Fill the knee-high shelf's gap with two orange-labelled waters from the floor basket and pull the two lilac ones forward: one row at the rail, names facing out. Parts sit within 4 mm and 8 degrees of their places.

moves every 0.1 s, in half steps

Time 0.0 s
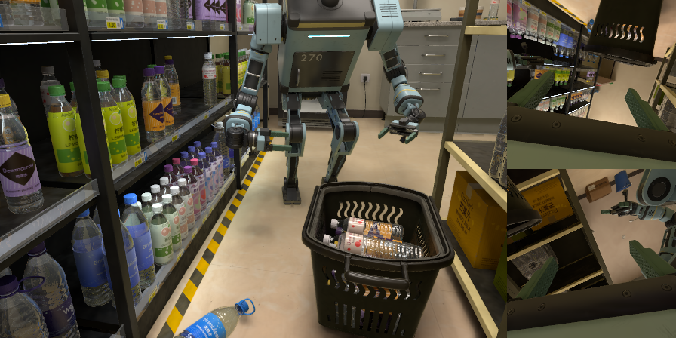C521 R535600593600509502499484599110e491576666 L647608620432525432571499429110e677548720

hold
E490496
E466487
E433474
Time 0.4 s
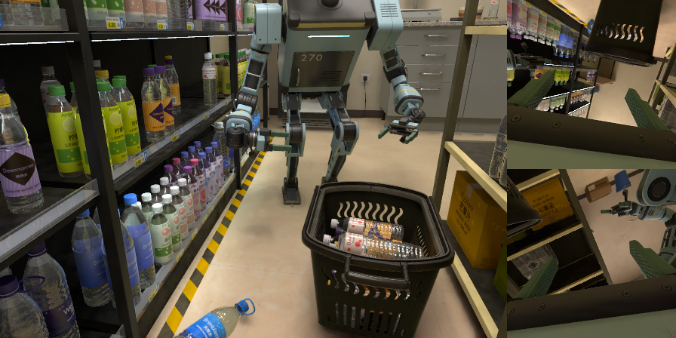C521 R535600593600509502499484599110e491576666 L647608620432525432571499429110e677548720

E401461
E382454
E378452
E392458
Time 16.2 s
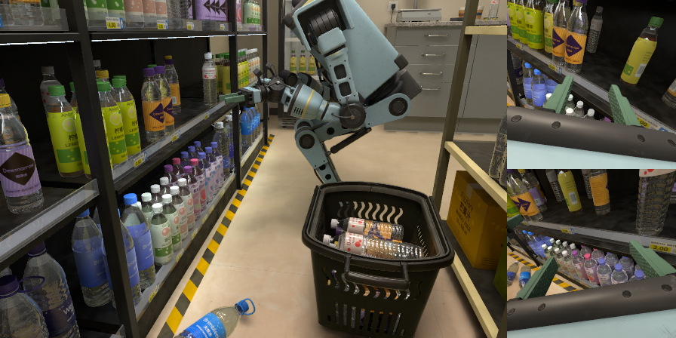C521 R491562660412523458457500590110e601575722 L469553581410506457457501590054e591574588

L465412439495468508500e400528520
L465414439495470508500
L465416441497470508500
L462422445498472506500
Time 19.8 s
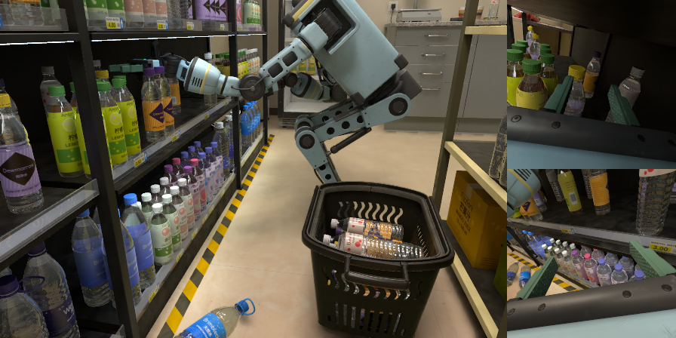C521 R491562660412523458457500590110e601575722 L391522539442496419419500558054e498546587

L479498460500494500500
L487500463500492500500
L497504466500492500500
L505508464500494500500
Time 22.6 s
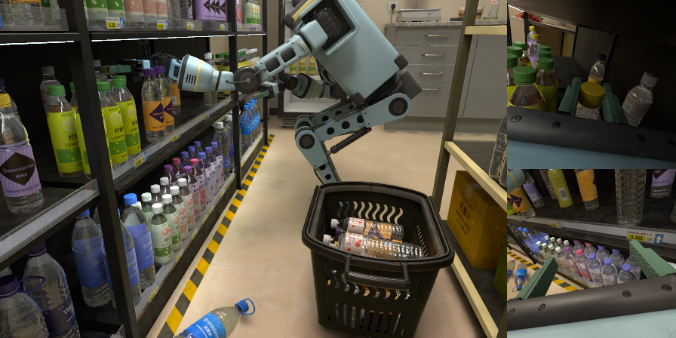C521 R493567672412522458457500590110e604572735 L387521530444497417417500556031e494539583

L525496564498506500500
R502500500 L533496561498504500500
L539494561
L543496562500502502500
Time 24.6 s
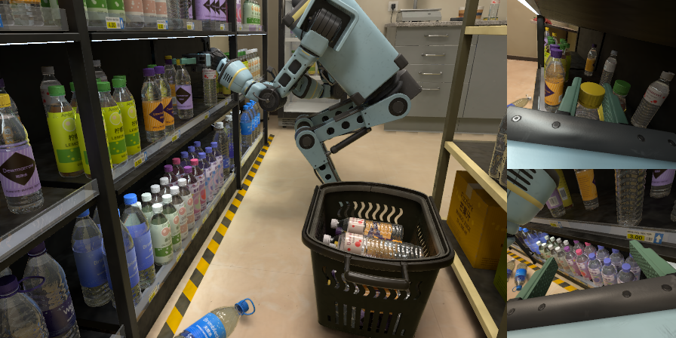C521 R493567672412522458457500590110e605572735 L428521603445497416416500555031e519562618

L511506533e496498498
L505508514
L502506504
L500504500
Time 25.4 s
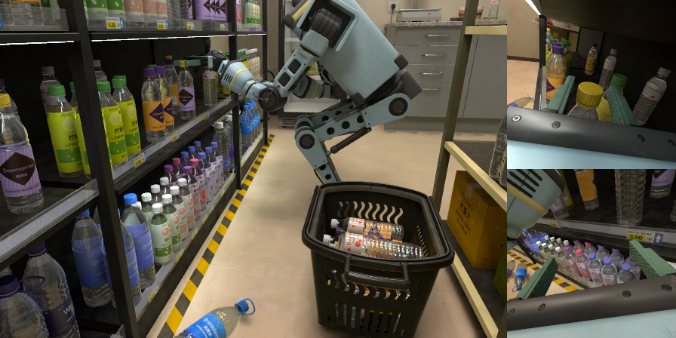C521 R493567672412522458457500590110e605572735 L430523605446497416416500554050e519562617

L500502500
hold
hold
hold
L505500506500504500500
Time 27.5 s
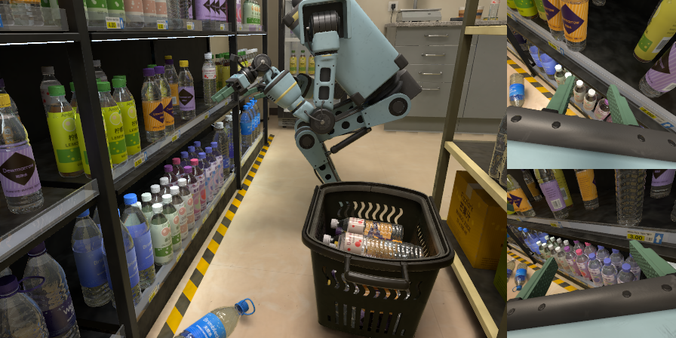C521 R493567672412522458457500590110e605572736 L465557577423554467467510594050e565578584

L548558426512520471500
L550558426515520469500
L552558426515520469500
L550558426513520469500
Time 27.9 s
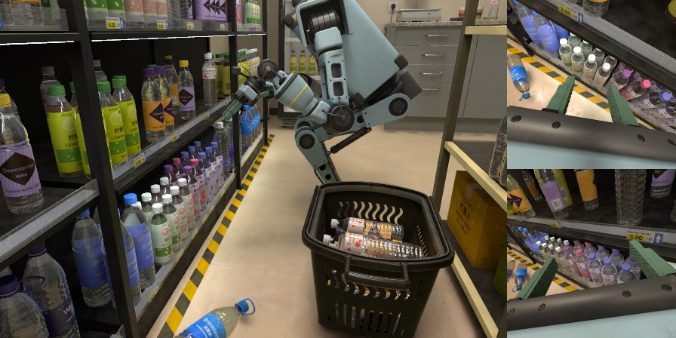C521 R493567672412522458457500590110e605572736 L475570561433573484483506598050e577573567

L550554428512518471500
L543546437512516475500
L534536451510512481500
L523524468505508488500
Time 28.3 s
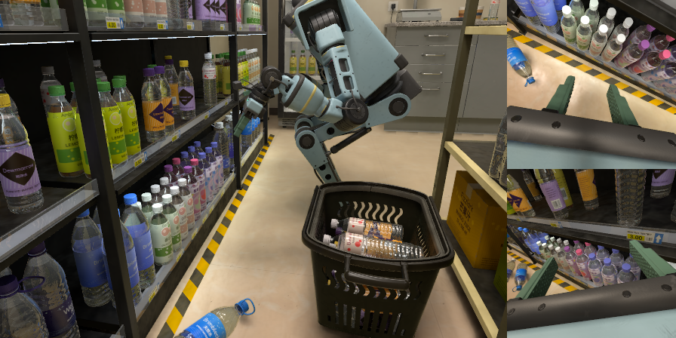C521 R493567672412522458457500590110e605572736 L484579548446584497495501600050e584567557

L511512485502504494500
L504504494
L500502498500500498500
L500500500
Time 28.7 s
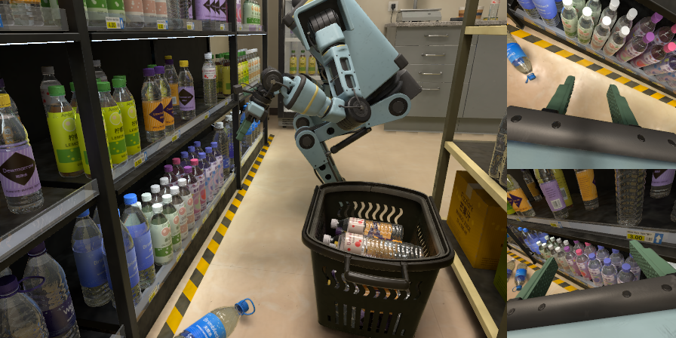C521 R493567672412522458457500590110e605572735 L486582545449586500498499600050e584566555

hold
hold
hold
B500502504
B501508516
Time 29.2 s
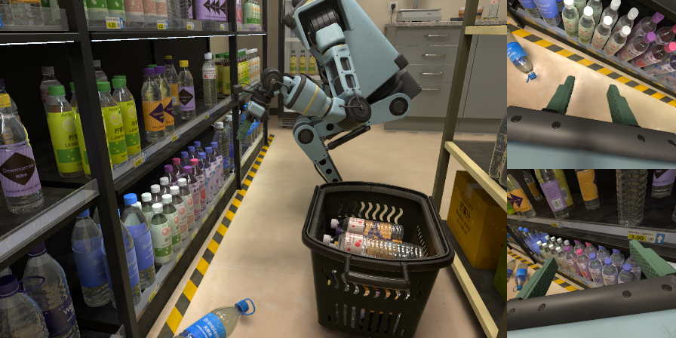C521 R493567670412522457456500590110e604572735 L487582543450586499497499600050e585566555

B501516532
B501523547
B500528559
B500531564
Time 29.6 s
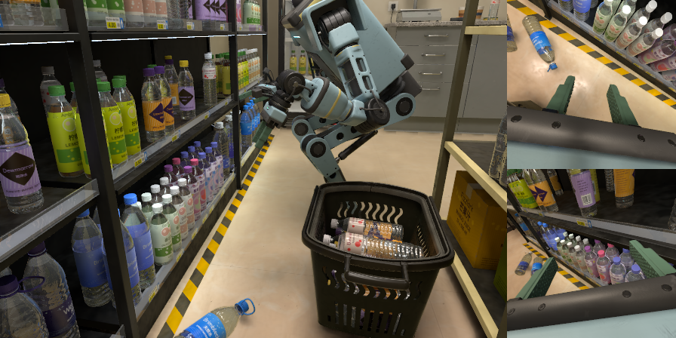C521 R491567644420522445443500582110e593572726 L504582517450586492482499598050e597566544

B501531563
B501528558
B501523548
B500515532
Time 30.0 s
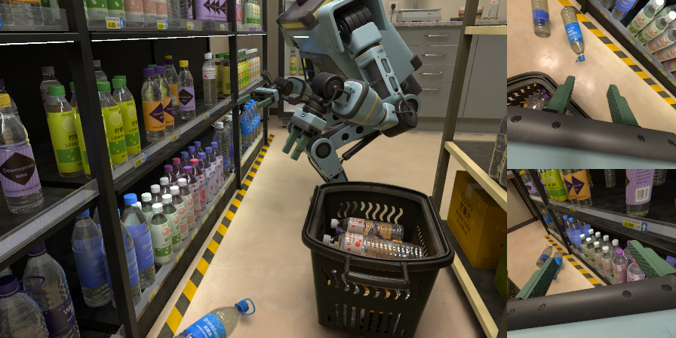C521 R493567615430522433431500572110e579572711 L526582492452586484466499594050e615566533

B500506515
hold
hold
hold
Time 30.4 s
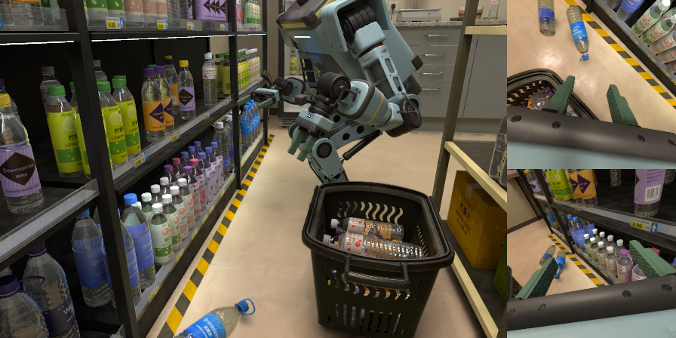C521 R493567613431522431430500571110e578572709 L528582490452586483465499594050e618566532

hold
hold
R500510500e507508494 L500510500e513496486
R500526500e514522489 L500526500e526496470
R500542500501500498500e517536486 L500542500501500498500e531502464
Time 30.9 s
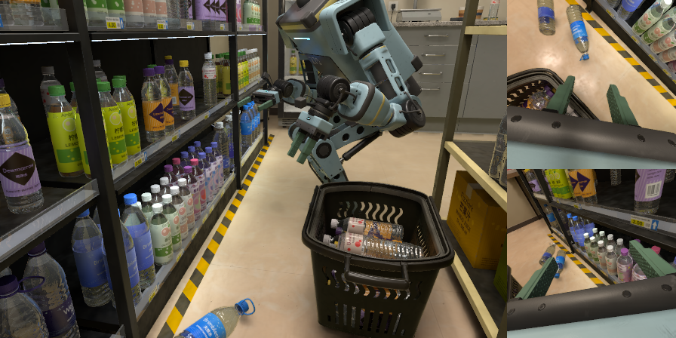C521 R493570613431523431430500571110e579574709 L528585490453586483465499594050e621565529

R498548499e516540488 L500548500e528506466
R500550500e516538489 L499550502e526506470
R500544500e513536490 L499544502e523504473
R500528500499500502500e510534491 L499530502e518502473
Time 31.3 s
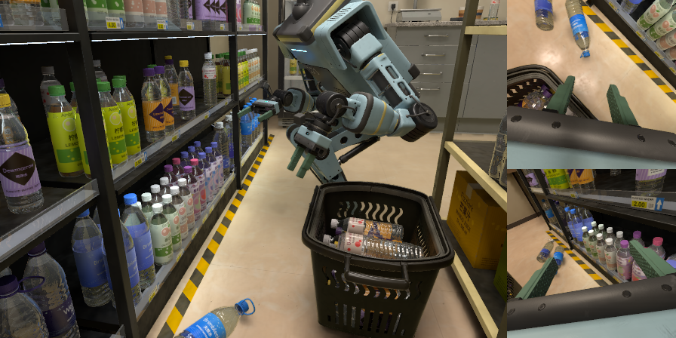C521 R493581613431523432430500571110e582582706 L528595490453587483465499594050e626566523

R500512500e508524491 L500512500499500502500e516494474
Le510490483
hold
hold
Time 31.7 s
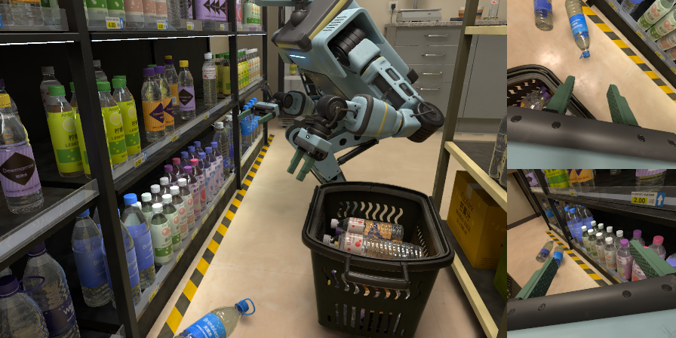C521 R493582613431523431430500571110e583586705 L528597490452586483465499594050e628565519

R495496491497500501500 L506504501502502496540
R485488480496500505500 L513506499501504492540
R473478462492500509500 L526510501502508486540
R462470448487500514500 L539516502503512477540
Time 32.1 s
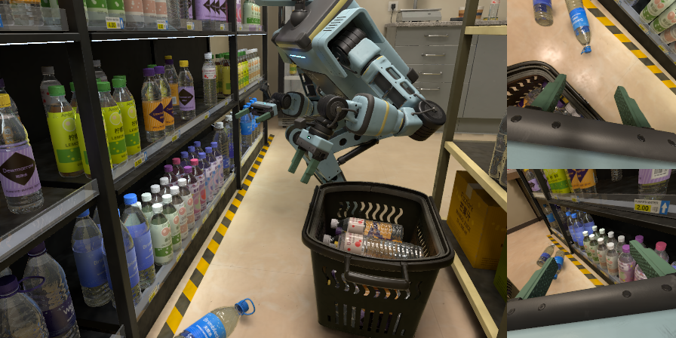C521 R490580608430518431430500571110e580588700 L531598490457589485468500595082e629563517

R460464443485500513500 L548520499504516471528
R462466446488500512500 L555520498503518469500
R475476463492500509500 L559520500504518467500
R485488480495500507500 L559522500504518467500
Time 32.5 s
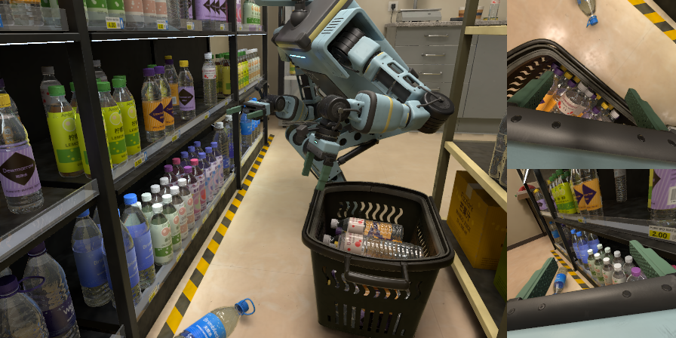C521 R482573598429505430430500571110e573592689 L543602490477597492480504598110e631555512

R494496493 L557520499504518467500
L556518501504518467500
L559518500503518464500
L559520500502518466500
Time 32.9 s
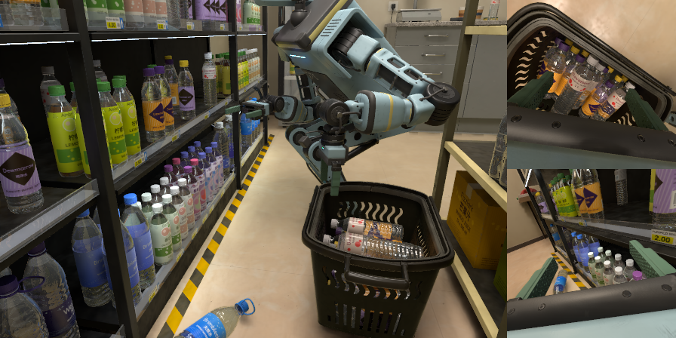C521 R481572597429503430430500571110e572592688 L556606490501600496495504600110e631548506

R500500500 L558518497504518467500
L558516497504516467500
L551514498504516471500
L542512499502514477500
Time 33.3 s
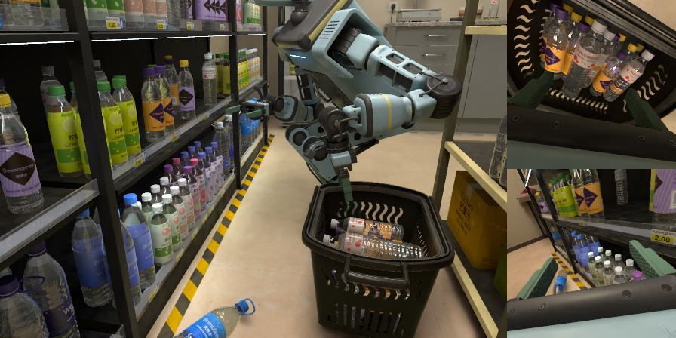C521 R481572597429504430430500571110e572592688 L568610490524597497509501600110e630542502

L529508499501508483500
L516504498500504489500
L507502499502502496500
hold
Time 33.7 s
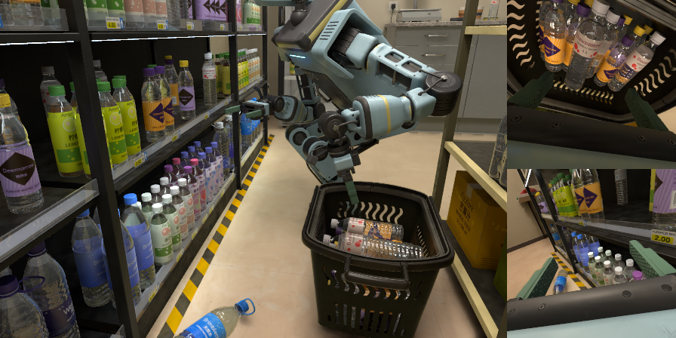C521 R481572597429504430430500571110e572592688 L572611490532595496513500599110e629541500

L500500500500500500500
hold
L499500502500500500460
L502506505501500503460
L504512511503502508460
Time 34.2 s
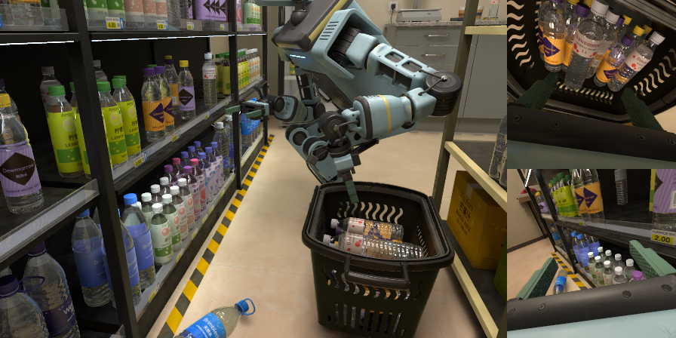C521 R481572597429504430430500571110e572592688 L572612490532595496513499599091e629541501

L509524519509504515460
L513534530514506522469
L517540536516506529500
L519546541517506531500
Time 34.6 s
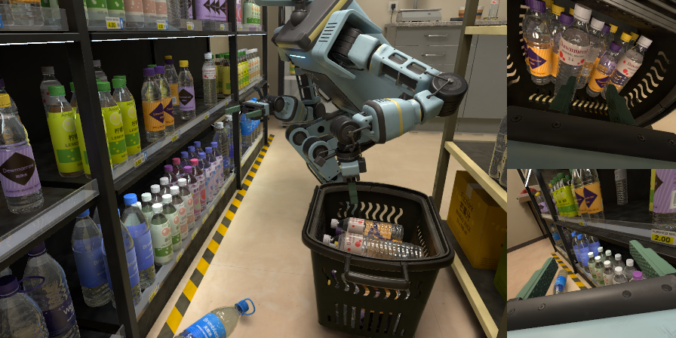C521 R481572597429504430430500571110e572592688 L575619496517598504518493598046e638543510

L518548543517506531500
L517552540515506531500
L514560539513506525500
L507568534511504520500
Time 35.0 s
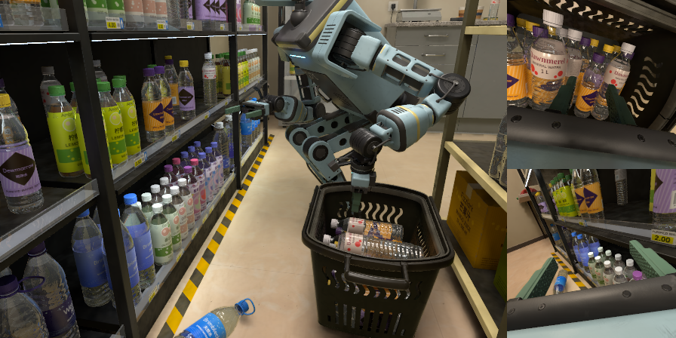C521 R481572597429504430430500571110e572592688 L578629504498599514524487596046e647545524

L503574528508502512500
L498576523504502506500e488542523
L495566515
L496548509499500502500
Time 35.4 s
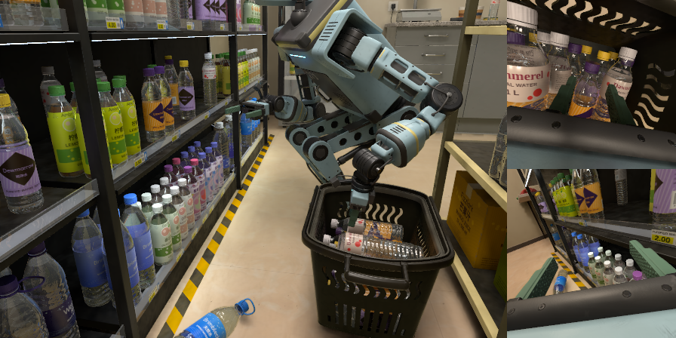C521 R481572597429504430430500571110e572592688 L578645510490598520528484595046e644554528

L498526504
hold
L500500500
L500500500
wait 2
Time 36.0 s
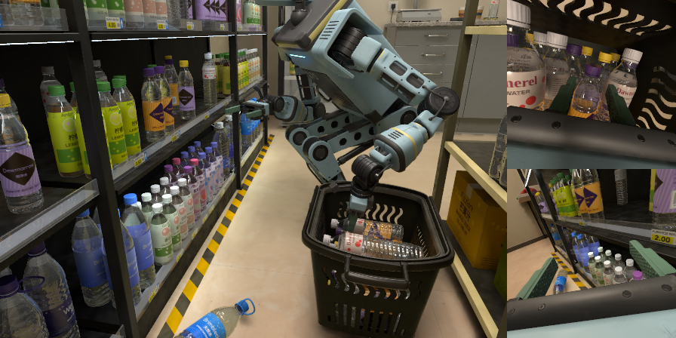C521 R481572597429504430430500571110e572592688 L578650511489598519528484595046e643555529

L497506501502500501496
L497514503
L496526505503500499500
L494538508
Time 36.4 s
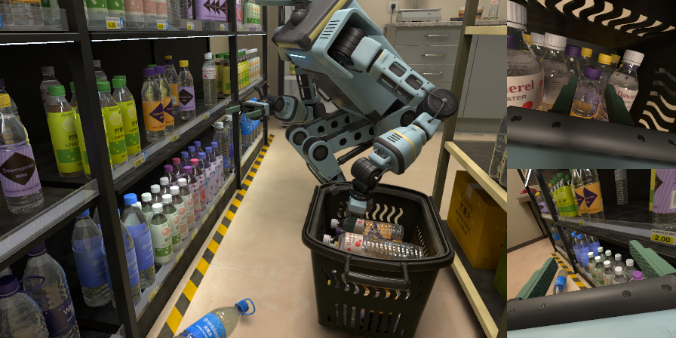C521 R481572597429504430430500571110e572592688 L577652511489597520528484595042e642557529

L492546509503500499500
L493548512505500498500
L493546510
L496544509
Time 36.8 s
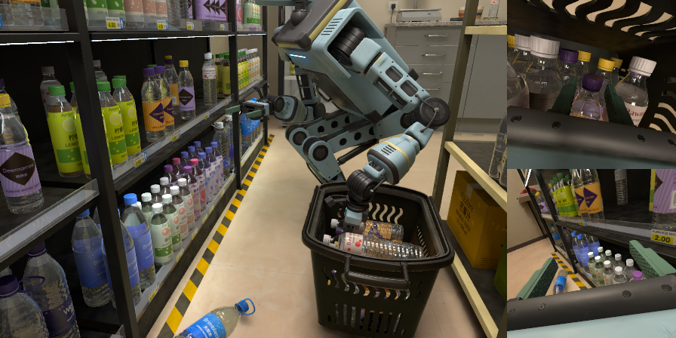C521 R481572597429504430430500571110e572592688 L575663514491597523528480594042e637564529

L496540509
L497534507
L499526506
L499522506
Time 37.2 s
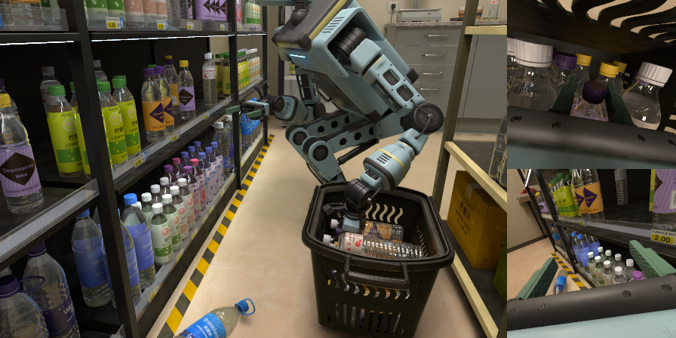C521 R481572597429504430430500571110e572592688 L574670515490597524528480594042e633567530

L500514504
L501508503498498499460
L501504503497498501460
L499502502499500502460
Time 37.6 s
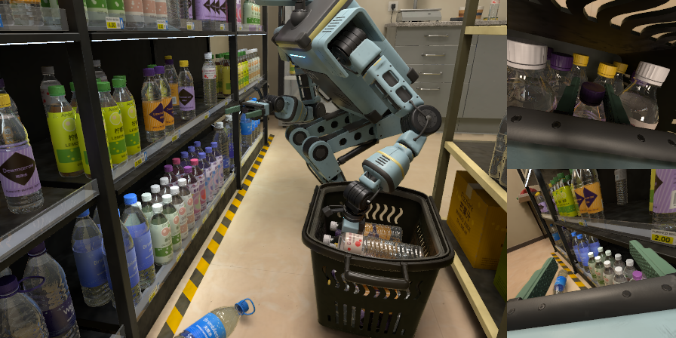C521 R481572597429504430430500571110e572592688 L574672516490597523528480594032e633568531

L500502496500500500490
L501502498500500500490
L501504498497500501490
hold
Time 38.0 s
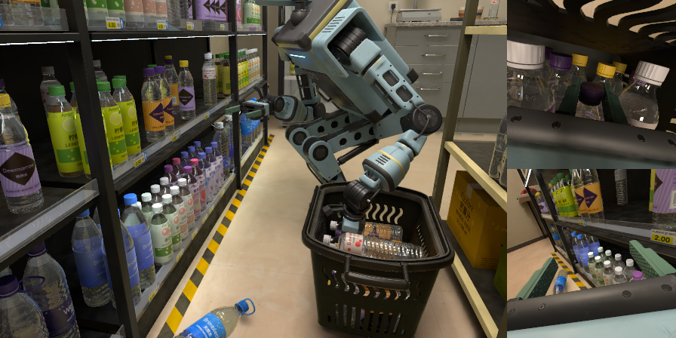C521 R481572597429504430430500571110e572592688 L574671516491597523528481594031e633568531

L500506500500500500500
L500502500
hold
hold
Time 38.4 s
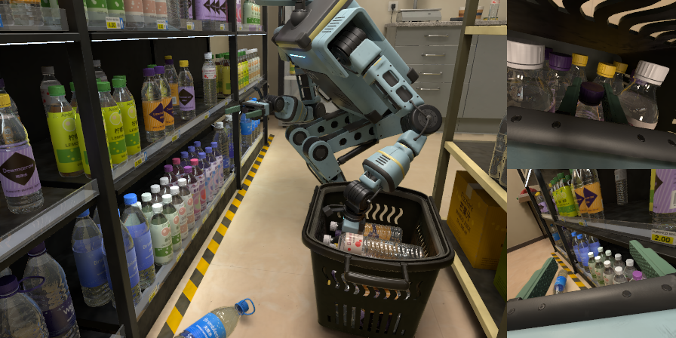C521 R481572597429504430430500571110e572592688 L574671516490597523528481594031e633568531

hold
L500496500501498503500
L500486500503498508500
L498468499504500517500e525480509
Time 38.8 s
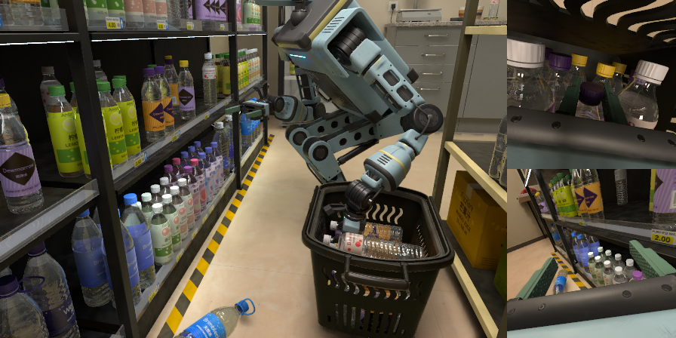C521 R481572597429504430430500571110e572592688 L575670516488596524528481594031e634567531

L497450501507500525500e536470512
L497438501510500531500e542462514
L498430499510500533500e542458514
L501426498509498534500
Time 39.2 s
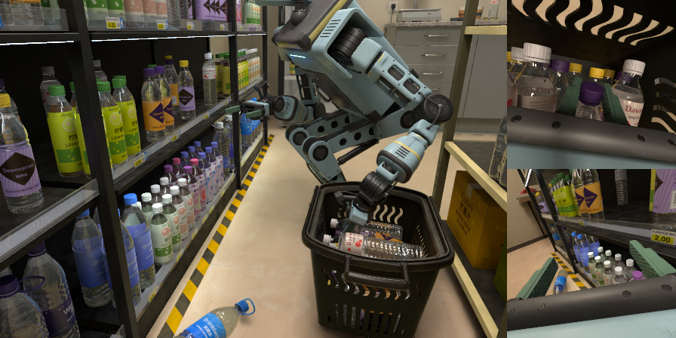C521 R481572597429504430430500571110e572592688 L574658516467590529533482593031e643560534

L504428500511500535500
L508430497511500535500
L511434496509500534500
L513436495509500534500
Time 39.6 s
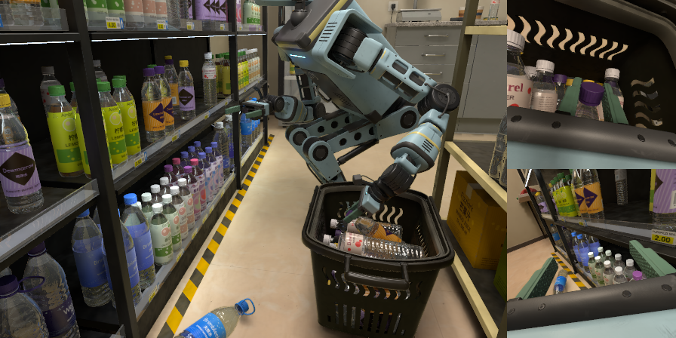C521 R481572597429504430430500571110e572592688 L576643516444575536537484591031e649554541

L513438495511500535500
L513436495509500534500
L508436497510500533500
L496430498510502531500
